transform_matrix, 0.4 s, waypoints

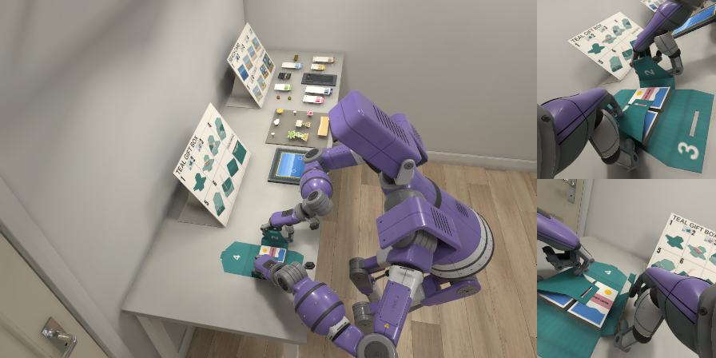R 474 18 22, 24 19 -95, 97 -13 22, 30, tips 16 15 107, 16 75 108, 6 43 74, -10 40 66. L 495 157 14, 13 -13 -98, -69 70 -18, 28, tips 16 -17 106, 16 -77 108, 7 -43 75, -10 -40 66. Base. Camera 398 848 1163, 8 -70 -71, -100 -7 -4
right matrix: 0.081 0.967 0.240 0.474 0.973 -0.129 0.191 0.018 0.216 0.218 -0.952 0.022; gripper: 0.030; thumb: 0.016 0.015 0.107; index: 0.016 0.075 0.108; middle: 0.006 0.043 0.074; ring: -0.010 0.040 0.066
left matrix: -0.714 -0.688 0.127 0.495 -0.700 0.703 -0.128 0.157 -0.001 -0.180 -0.984 0.014; gripper: 0.028; thumb: 0.016 -0.017 0.106; index: 0.016 -0.077 0.108; middle: 0.007 -0.043 0.075; ring: -0.010 -0.040 0.066
base: 0.000 0.000 0.000

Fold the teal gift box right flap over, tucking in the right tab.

right matrix: -0.109 0.908 0.405 0.479 0.986 0.047 0.159 0.023 0.125 0.417 -0.900 0.032; gripper: 0.031; thumb: 0.016 0.013 0.106; index: 0.016 0.075 0.107; middle: 0.005 0.043 0.074; ring: -0.010 0.040 0.067
left matrix: -0.712 -0.694 0.108 0.494 -0.702 0.703 -0.114 0.158 0.003 -0.157 -0.988 0.004; gripper: 0.029; index: 0.015 -0.080 0.112
